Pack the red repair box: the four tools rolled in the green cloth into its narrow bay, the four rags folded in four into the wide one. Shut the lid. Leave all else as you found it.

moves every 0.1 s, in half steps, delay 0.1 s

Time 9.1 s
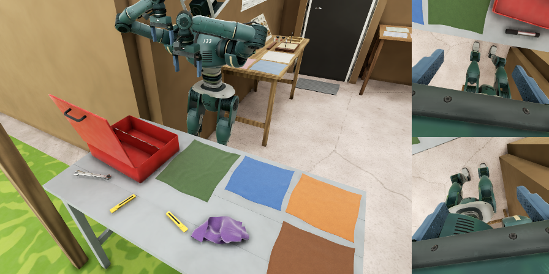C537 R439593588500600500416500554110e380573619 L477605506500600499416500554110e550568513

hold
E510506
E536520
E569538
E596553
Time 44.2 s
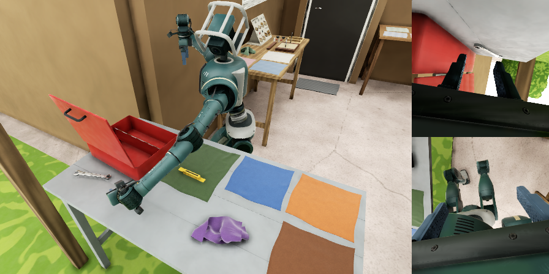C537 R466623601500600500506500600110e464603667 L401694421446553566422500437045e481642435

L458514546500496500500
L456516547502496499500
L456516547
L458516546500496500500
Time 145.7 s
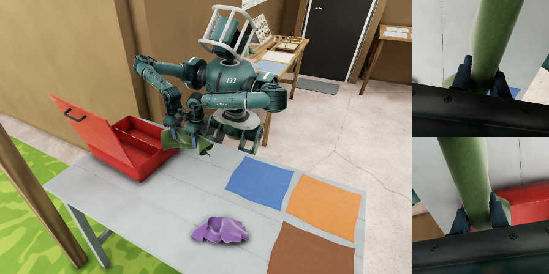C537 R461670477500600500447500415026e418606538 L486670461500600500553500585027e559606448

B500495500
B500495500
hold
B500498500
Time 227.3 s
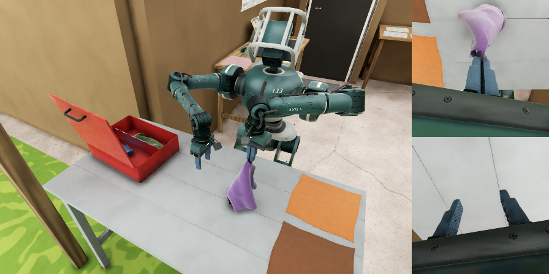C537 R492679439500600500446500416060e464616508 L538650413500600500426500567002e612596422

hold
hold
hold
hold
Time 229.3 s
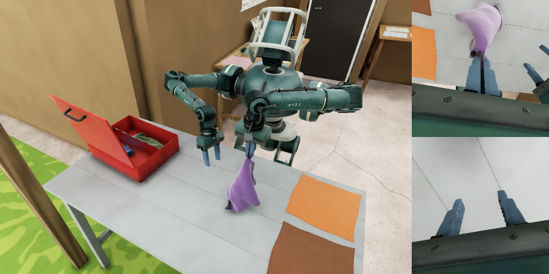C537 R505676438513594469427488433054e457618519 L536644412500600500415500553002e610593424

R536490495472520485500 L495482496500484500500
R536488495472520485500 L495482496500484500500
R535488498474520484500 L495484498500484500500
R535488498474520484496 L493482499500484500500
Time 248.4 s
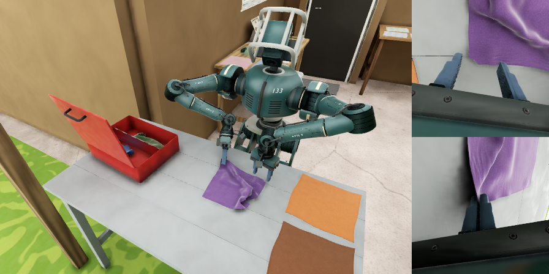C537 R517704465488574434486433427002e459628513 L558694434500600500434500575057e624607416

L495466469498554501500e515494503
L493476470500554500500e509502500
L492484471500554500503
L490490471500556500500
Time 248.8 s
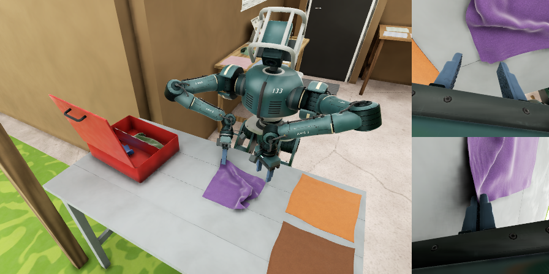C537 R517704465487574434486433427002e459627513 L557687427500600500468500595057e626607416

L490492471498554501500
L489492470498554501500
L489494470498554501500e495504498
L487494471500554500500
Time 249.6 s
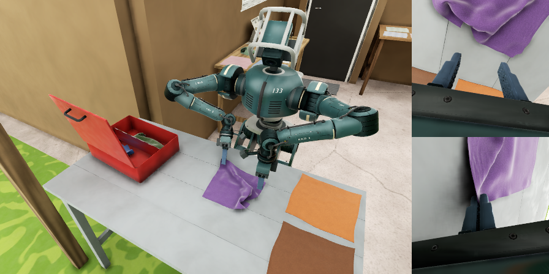C537 R517704465487574434486433427002e459628513 L552684415500600500546500589060e625612414

L497498495500512500500
L500500500
hold
L499504498500498500483
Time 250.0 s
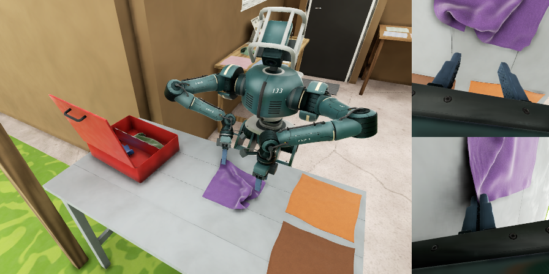C537 R517704465487574434486433427002e459628513 L552684413500600500554500584060e624612414

L488518490500494500500e484500499
L475534481500490500468
L471542479500486500500
L470544477500486500470
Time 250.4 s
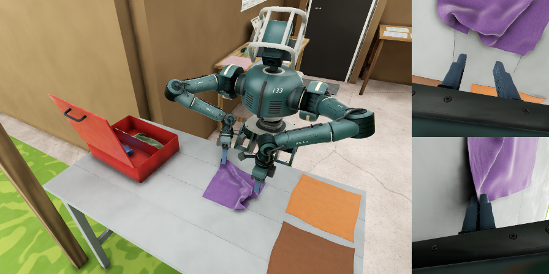C537 R517704465487574434486433427002e459627513 L548689411500600500550500587035e619614414

L472542476500486500500
L473542478500488500478
L477540482498490501500
L483536489498492501500
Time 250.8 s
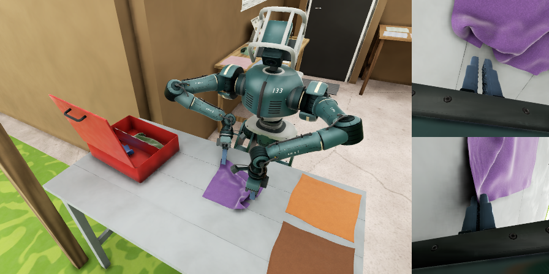C537 R517704465487574434486433427002e459627513 L542698406501600500541499591000e612620413

L488532495
L495528498
L498522501e494504501
L500520500
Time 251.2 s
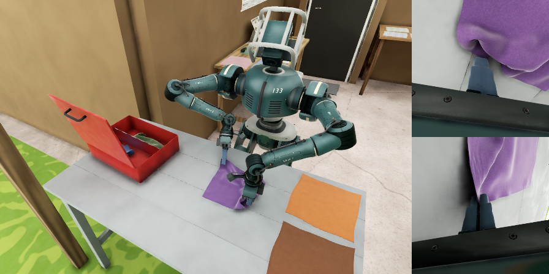C537 R517704465487574434486433427002e459628513 L540705405500600500539500592000e609623413

L500516500
L500514500
hold
hold
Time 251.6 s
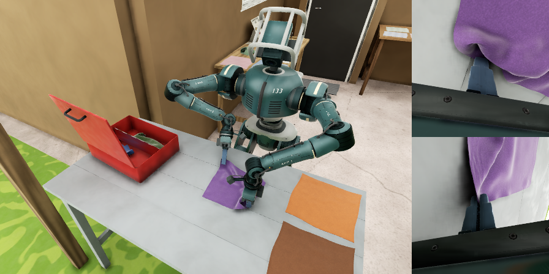C537 R517704465488574434486433427002e459627513 L540708405500600500539500592000e609624413

L503502492500514500500
L506502486500528500500
L509502482500532500500
L509502482500534500500
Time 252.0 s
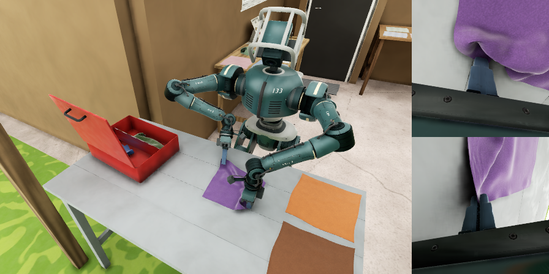C537 R517704465487574434486433427002e459628513 L541708403500600500550500586000e610625412

L506502481500534500500
L506502481500534500500e502502499
L504502482500534500500e500500500
L503502480498534501500
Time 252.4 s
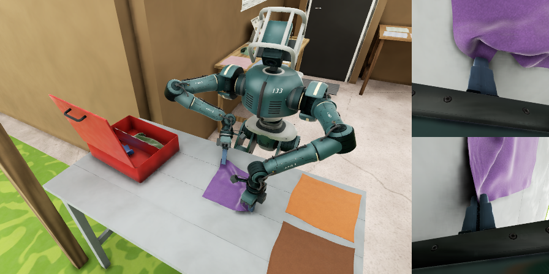C537 R517704465487574434486433427002e459627513 L542708399500600500570500571000e611626412

L502502481498534501500
L500502482500534500500
L497502481500534500500
L493502481498534501500
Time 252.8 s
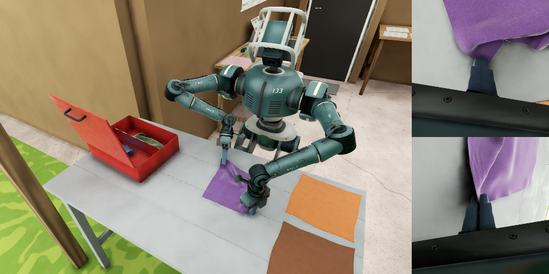C537 R517704465487574434486433427002e459628513 L542708396500600501586500551000e611628412

L493502481498532501500
L493502481500532500500
L492502480500534500500e483504502
L490502480498534501500
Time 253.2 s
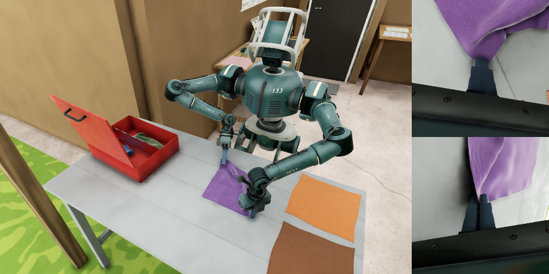C537 R517704465487574434486433427002e459628513 L541708392500600501596500529000e608629412

L492502480498534501500
L494502483500532500500
L495502489500520500500
hold
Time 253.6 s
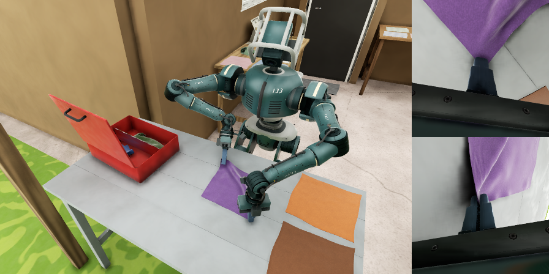C537 R517704465487574434486433427002e459628513 L539708388500600501600500505000e606631413

hold
hold
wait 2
R500500500502500499510 L500494500500498500510
R500498500502500499512 L500488500500498500514
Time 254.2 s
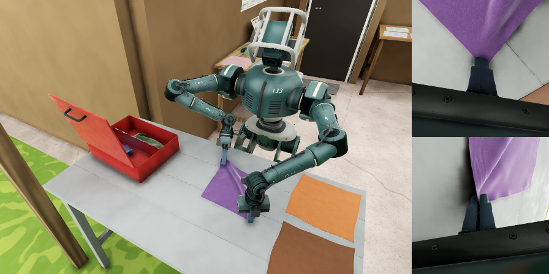C537 R517704465488574434486433427003e459627513 L539707387500600500600500504001e606631413

L500482500
R498494501503500501510 L501478502498498501514
R487484509513502498500 L503468510500486500500
R476476519522506495507 L508462520500472500510e515470499
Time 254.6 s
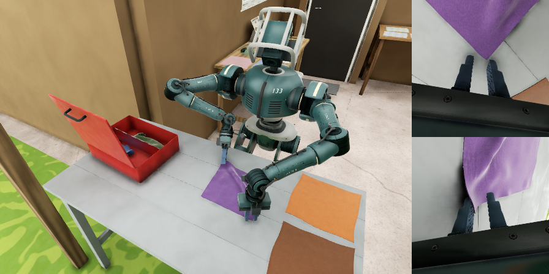C537 R515702465488577437485436424022e458624515 L540703388500600500600500508024e608628413

R472470521529510494500 L511458526500464500500e518464500
R474470515530510493506 L512462528502462499507
R479474495529512490500 L509470531502462499500
R485478476526514489507 L507476537502464499505
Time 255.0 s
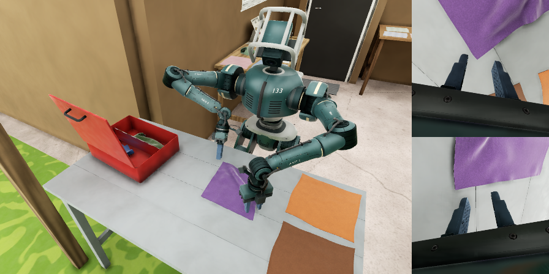C537 R510696468488589456476454414035e458612522 L542695394500600500594500535040e612621413

R491482460526516489500 L508482538502464499500
R495484451526518489506 L510486542502462499505
R497484445526518489500 L508488543500464500500e511478503
R497484445526516489506 L507488544500464500505e509476504
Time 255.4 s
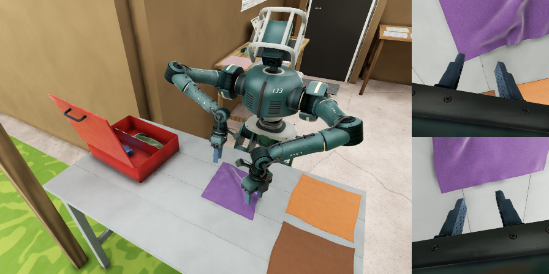C537 R508692457491596474463473411048e462607516 L543691403500600500581500559050e615617413

R497484445526516489500 L507488544502464499500
R498482447524518490506 L508490543502464499505
R498482447524518490500 L508490543502462499500
R497484450521516489500 L509490540502466499500
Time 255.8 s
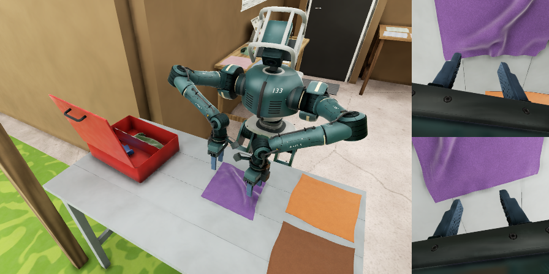C537 R508689446497600494450493414060e468609506 L545689413500600500562500579060e617614414

R497490468514510493500 L506492524500478500500
hold
hold
hold
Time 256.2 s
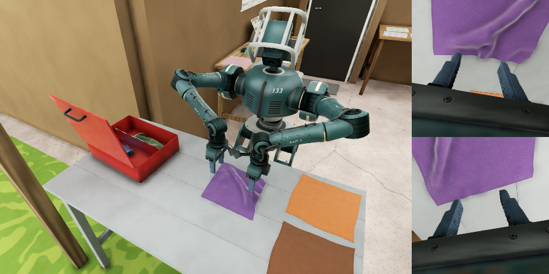C537 R507687442500600501446501416060e470611503 L546688416499600500553501585060e618612414

R504524500e504504494 L499526503
R511548499e505514488 L499548507
R513560500e507524483 L497560508
R513558498e507528483 L497556508e482522496
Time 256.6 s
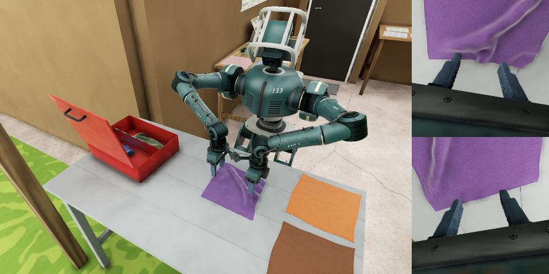C537 R509695442500600500446500416060e471614500 L545696417500600500554500584060e616616413

R511556499e505528484 L499554507e483520497
R509550500e506524486 L498548505500500500500e483520497
R507534501 L499536503
R502518499 L501520502
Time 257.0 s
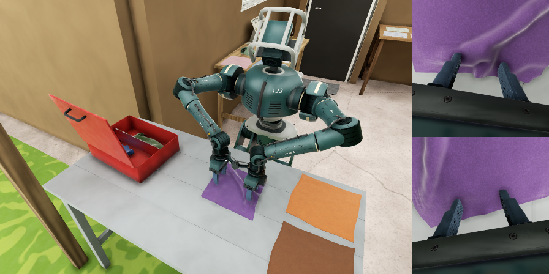C537 R511706442500600501446500416060e472619497 L545706418500600500554500584060e613620413

R500512500 L500512500
R500512500 L500510500
hold
L500504500
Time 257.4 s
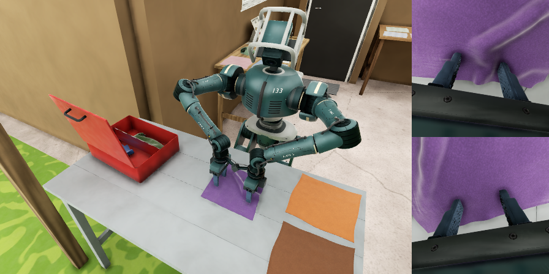C537 R511708442500600500446500416060e472620497 L545708418500600500554500584060e613621413

hold
hold
R500502500500500500495 L500504500500500500495
hold
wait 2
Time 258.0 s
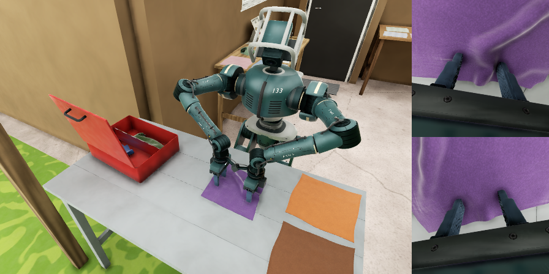C537 R511708442500600500446500416055e472620497 L545708418500600500554500584055e613621413

R499502498500500500496 L500504500500500500496
hold
R500502500
hold
R500502500500500500496 L500504500500500500496
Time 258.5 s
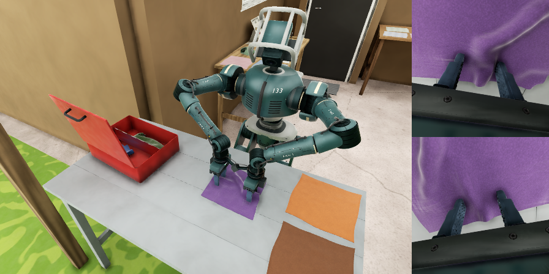C537 R511708442500600500446500416051e472620497 L545708418500600500554500584051e613621413

hold
hold
hold
R500502500500500500496 L500504500500500500496
hold
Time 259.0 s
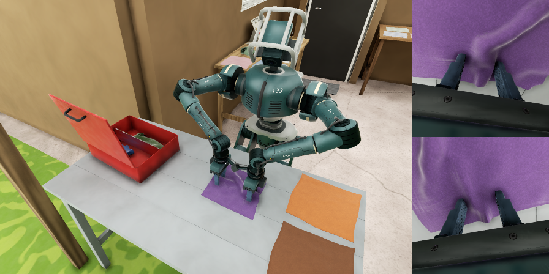C537 R511708442500600500446500416043e472620497 L545708418500600500553500584044e613621413

hold
hold
R499502498500500500496 L502504499500500500496
hold
hold
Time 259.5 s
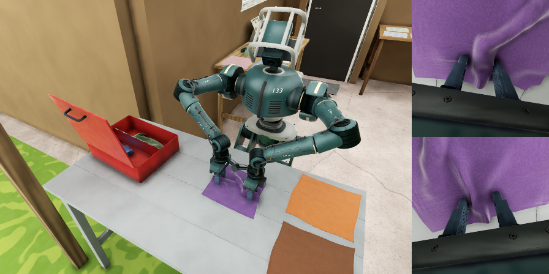C537 R511708442500600500446500416039e472620497 L545708418500600500553500585039e613621413

hold
R500502500500500500490 L500504500500502500490
R500502500500500500490 L500504500500502500490
L500504500500500500500
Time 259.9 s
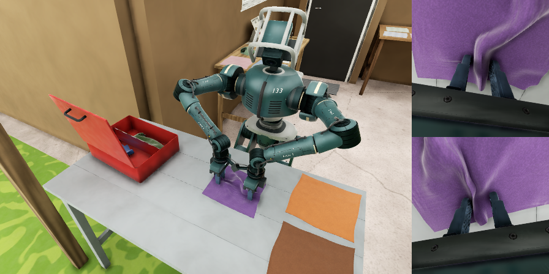C537 R511708442500600500446500416029e472620497 L545708418500600500554500584030e613621413

R497502499500500500503 L500504500500500500503
R499502498500500500495 L500504500500500500494
hold
R500502500
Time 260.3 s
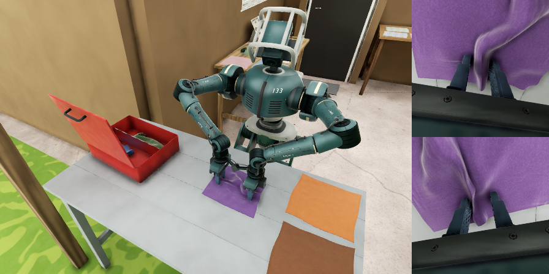C537 R511708441500600500446500416024e472620497 L545708418500600500554500584024e613621413

hold
R500502500500500500491 L502504499500500500492
hold
hold
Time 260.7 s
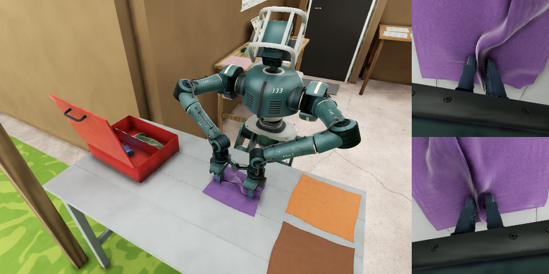C537 R511708442500600500446500416016e472620497 L545708418500600500554500584016e613621413

hold
R500502500500500500492 L500504500500500500492
R500502500500500500492 L500504500500500500492
hold
R499502498500500500495 L500504500500500500495
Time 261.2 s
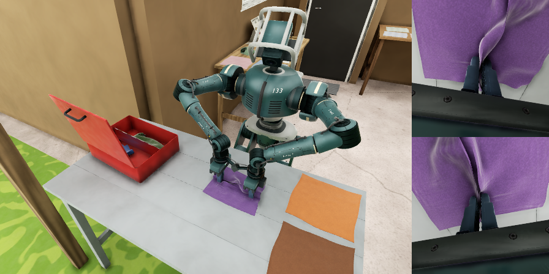C537 R511708442500600500446500416006e472620497 L545708418500600500554500584006e613621413

hold
hold
hold
hold
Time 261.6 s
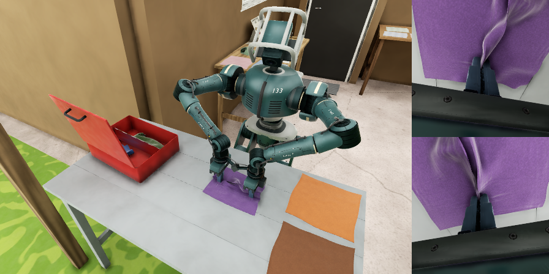C537 R511708442500600500446500416003e472620497 L545708418500600500554500584002e613621413

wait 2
R499482503 L503486501
R497464504 L506466504
R500454504 L505454504
R500454504 L505452504
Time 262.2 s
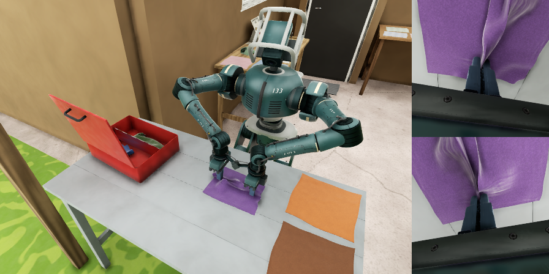C537 R511702442500600500446500416003e471617499 L546702418500600500554500584002e615618413

R500454504e499470512 L506456504e512472505
R501454506 L507454505
R505452509 L507452510
R505450511 L509450513
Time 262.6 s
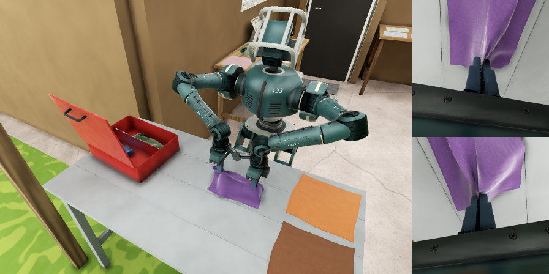C537 R511691443500600500446500416003e471611501 L547692420500600500554500584002e618613414

R507448514 L510448515
R511448517 L511446517
R511446517e504468516 L511446517e516472510
R510452515e505468513 L510452515e514472511
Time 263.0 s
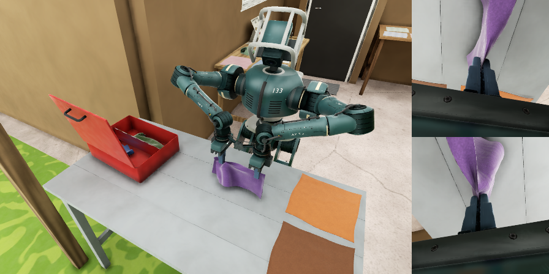C537 R513680447500600500446500416003e470605505 L549680423500600500554500584002e622608416

R505470509 L507470510
hold
hold
hold
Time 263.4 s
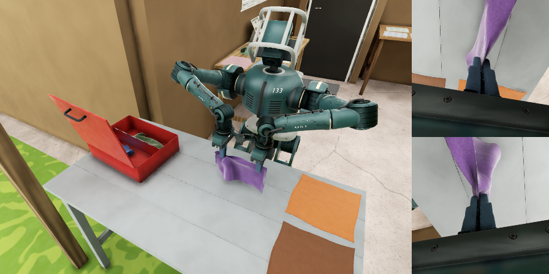C537 R514676448500600500446500416003e471603506 L550676425500600500553500585002e623605416

hold
hold
R500500500
hold
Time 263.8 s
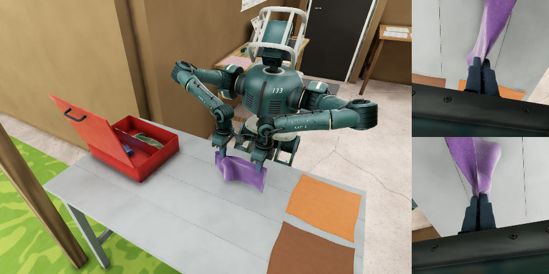C537 R514676448500600500446500416003e471603506 L550677425500600500553500585002e623605416

hold
hold
hold
hold
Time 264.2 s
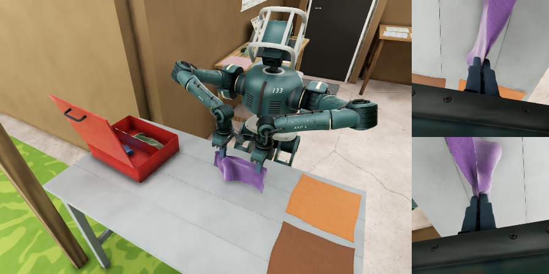C537 R514676448500600500446500416003e471603506 L550677425500600500553500585002e623605416

hold
hold
hold
hold
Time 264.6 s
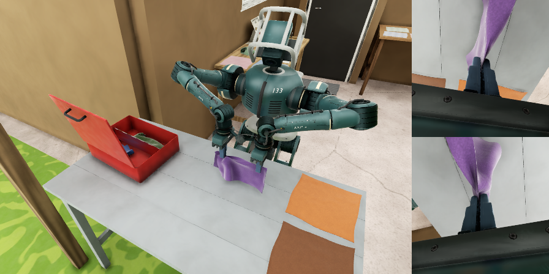C537 R514676448500600500446500416003e471603506 L550677425500600500553500585002e623605416

hold
hold
hold
hold
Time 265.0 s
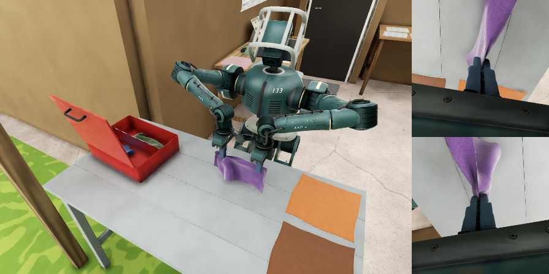C537 R514676448500600500446500416003e471603506 L550677425500600500553500585002e623605416

hold
hold
hold
hold
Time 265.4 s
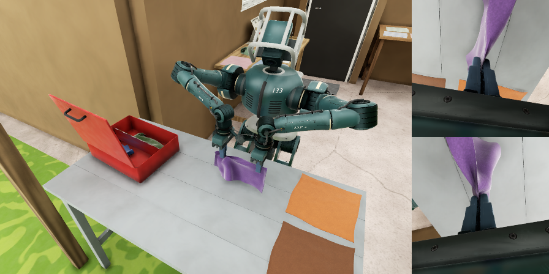C537 R514676448500600500446500416003e471603506 L550677425500600500553500585002e623605416

hold
hold
R485506479 L486504478
R471510456 L473510456
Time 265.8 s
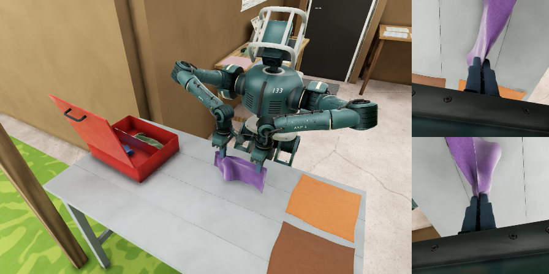C537 R513676446500600500446500416003e471604506 L549677423500600500553500585002e622606416

R464514447 L466514443
R466516450 L470516446
R475522464497500504500 L478520462496500502500
R485528479494500505500e504506491 L488528477492500506500e493506499
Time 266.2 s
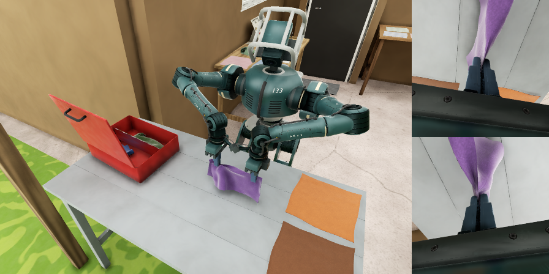C537 R506680436500600500446500416003e472609501 L543680413500600500553500585002e616610415

R498534501488500508500 L502534499488500508500
R508538520487500509500 L513536516486500507500
R515538528485500510500 L520538526486500507500
R516536532485502510500 L522536529487500509500
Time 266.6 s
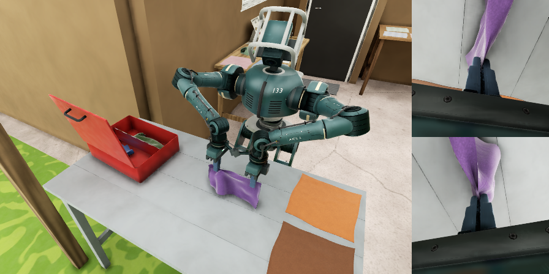C537 R507688438494599490447488416003e471608502 L544688415494599490553511584002e619611415

R517534534487502509500 L524534533485500510500
R518532536487500509500 L524532533485500510500
R518532536488500511500e508488498 L524530533487500509500
R520532535486500512500e512488494 L525532532486500507500
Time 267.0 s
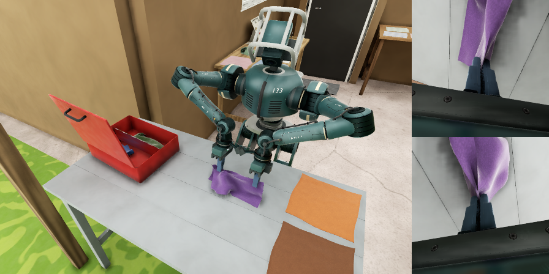C537 R512695445487597480448476418003e471607503 L549695421487597480552524582002e622611414

R520532535485500510500e513494491 L525532532484498508500
R518532536485500510500 L524530533485498510500
R516528535485500510500 L524528533485500510500e494510496
R516524532485502510500 L522524529485500510500
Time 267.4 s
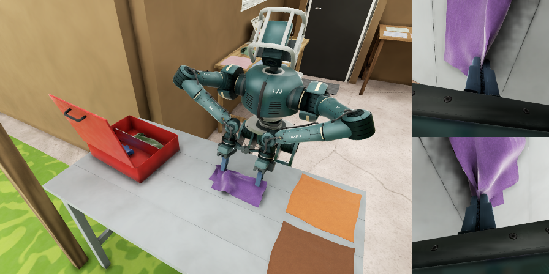C537 R516701452481593469450463421003e474607500 L553701428480593469550537578002e621614414

R515524530485502510500 L521522528485500510500
R515522528488500511510 L520522526486500507510
R509512522492500506507 L514512518491500505507
R505502511496500502509 L507500510497500504510
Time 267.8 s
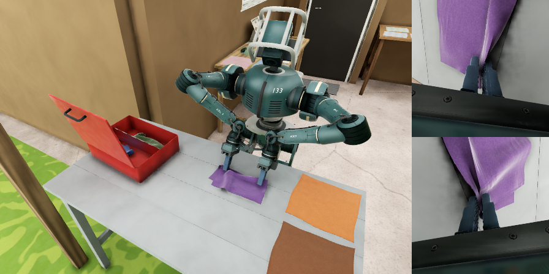C537 R519705457475589461453454425012e477609496 L556705433475588461548547574009e619618413

R503496505 L503496505
R505494504500500500509 L503494505502500499512
R507482510507500496500 L506482512506500495500
R510470515513502491504 L511470517512500492504
